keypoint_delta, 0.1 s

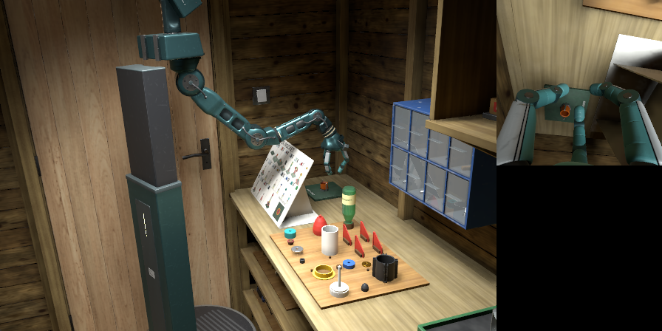R 324 658 1822, 1 100 -1, -99 1 11, 38, tips 0 -28 153, 24 14 152, -24 14 153. Base. Camera 1627, -2 32 95, 100 5 0

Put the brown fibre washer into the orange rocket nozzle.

R489496439503500488497500507i500500500m500500500 B500500500
